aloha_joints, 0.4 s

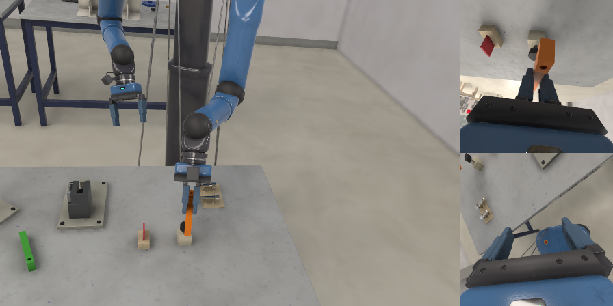R joints -31 -49 140 0 -56 -142, 251 -114 135, 49 29 -82, -3 -94 -35, 94. L joints -7 7 96 -11 -69 19, 600 189 112, 56 11 -82, -19 98 0, 16. Torso joints 803. Base. Camera 1389 339 827, -84 -7 -54, -16 98 13
[-0.129, 0.117, 1.675, -0.194, -1.211, 0.330, 0.17, -0.537, -0.848, 2.438, 0.001, -0.979, -2.485, 1.00, 0.803, 0.000, 0.000, 0.000]

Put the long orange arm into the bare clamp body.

[-0.375, 0.151, 1.713, -0.337, -1.355, 0.595, 0.00, -0.539, -0.849, 2.438, 0.000, -0.977, -2.483, 1.00, 0.804, 0.000, 0.000, 0.000]
